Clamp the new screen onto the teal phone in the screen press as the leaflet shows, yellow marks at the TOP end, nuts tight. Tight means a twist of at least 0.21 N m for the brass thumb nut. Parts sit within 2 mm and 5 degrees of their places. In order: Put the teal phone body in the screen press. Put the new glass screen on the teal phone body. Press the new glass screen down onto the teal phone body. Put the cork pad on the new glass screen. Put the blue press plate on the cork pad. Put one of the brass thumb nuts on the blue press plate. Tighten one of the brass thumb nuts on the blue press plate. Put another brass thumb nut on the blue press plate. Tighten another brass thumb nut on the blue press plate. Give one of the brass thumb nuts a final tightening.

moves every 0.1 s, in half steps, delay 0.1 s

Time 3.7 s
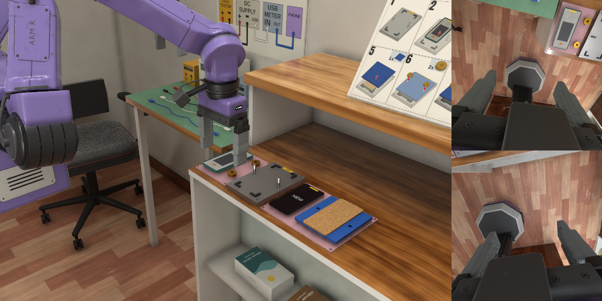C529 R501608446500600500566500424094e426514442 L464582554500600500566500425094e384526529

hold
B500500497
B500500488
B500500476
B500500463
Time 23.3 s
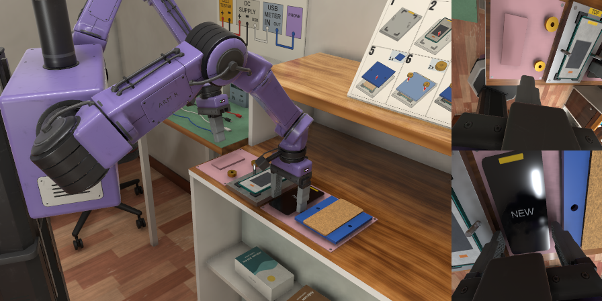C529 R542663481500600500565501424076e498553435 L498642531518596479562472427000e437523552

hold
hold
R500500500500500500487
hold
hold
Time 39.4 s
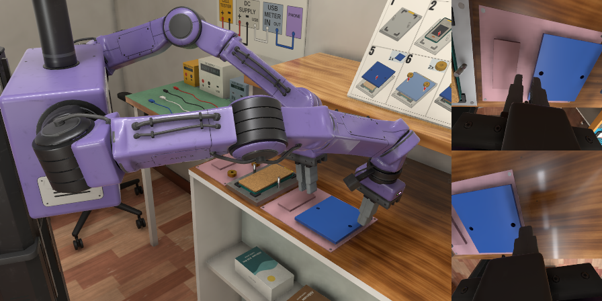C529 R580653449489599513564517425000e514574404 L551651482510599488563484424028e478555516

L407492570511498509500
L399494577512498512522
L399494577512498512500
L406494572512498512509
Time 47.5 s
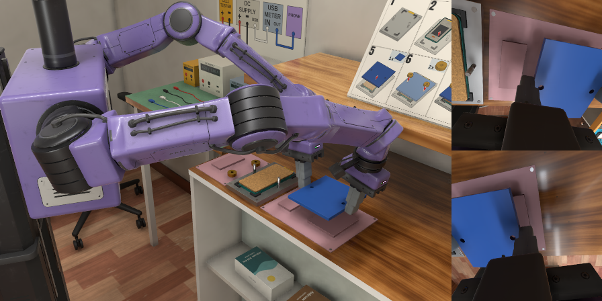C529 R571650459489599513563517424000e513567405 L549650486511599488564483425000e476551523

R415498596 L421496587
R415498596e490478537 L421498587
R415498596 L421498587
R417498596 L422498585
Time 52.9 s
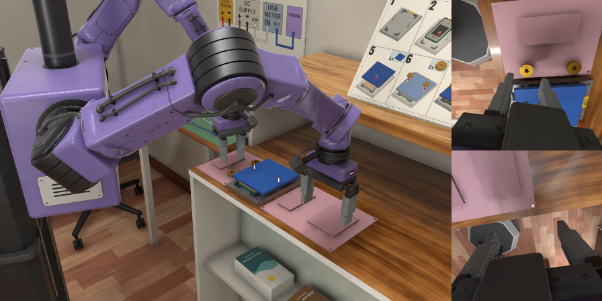C529 R555640439500600501564501423094e503545386 L506651519500600500591500542042e458527517

hold
hold
L500528500500500500496
L500554500
L500564500
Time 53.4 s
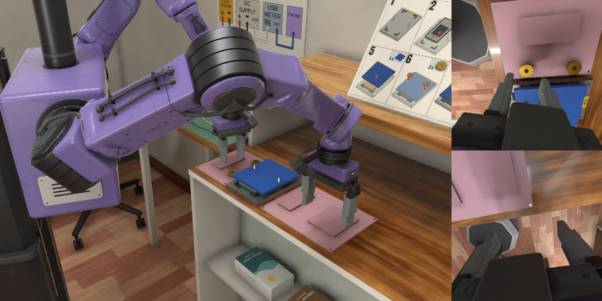C529 R555640439500600501564501423094e503545386 L506655519500600500591500542038e461529517

L502552501
L500536500
L498526499
L498516499
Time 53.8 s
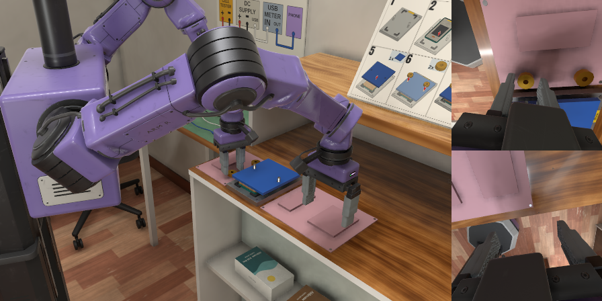C529 R555640439500600501564501423094e503545386 L506663519500600500591500542038e465534517

L500510500
hold
L500502500500500500462
hold
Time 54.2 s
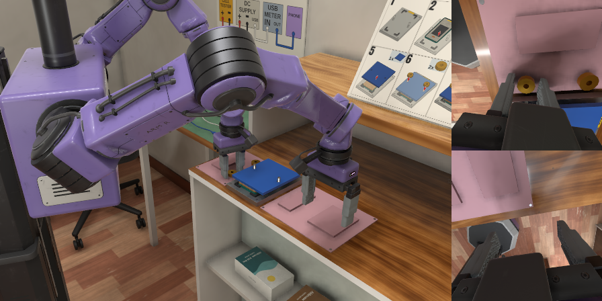C529 R555640439500600501564501423094e503545386 L506664519500600500591500542036e466535517

hold
hold
L500496500
L500480500500494500500
L501460498500486500500
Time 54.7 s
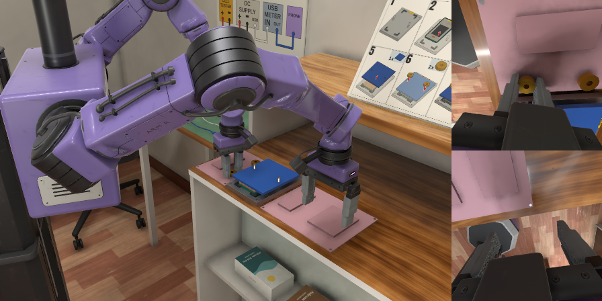C529 R555640439500600501564501423094e503545386 L506664519500600500591500542026e466534517

L507434499500462500500
L521420498500438500500
L553436495500424500500e484488477
L581466491500422500500e515518482
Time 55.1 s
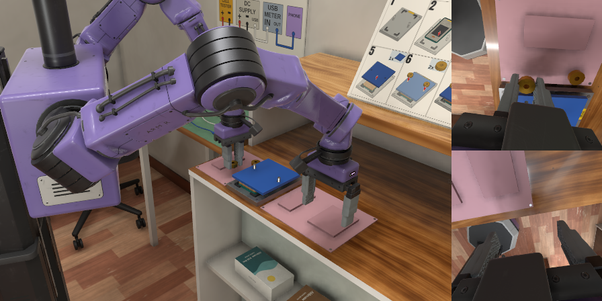C529 R555640439500600501564501423094e503545386 L508652519500600500577500564026e460529512

L583496491500434500500e534536493
L566508495500450500500e532534497
L537508497500470500500e519520502
L514502498
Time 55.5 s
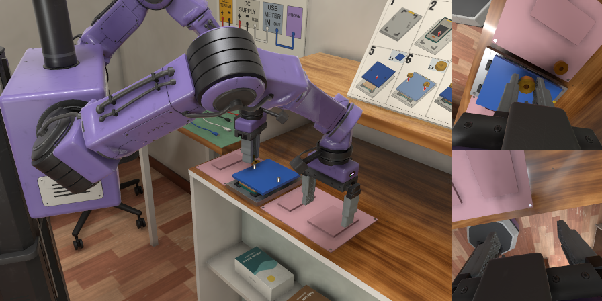C529 R556640439500600501564501423094e503545386 L522651518499600500546500589026e465534512

hold
hold
R500500500
hold
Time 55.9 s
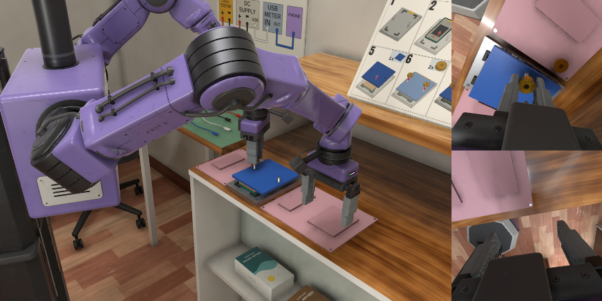C529 R555640439500600501564501423094e503545386 L522651517500600500545500589026e465535512

L497504501
L497508501
L497514501
L500514500
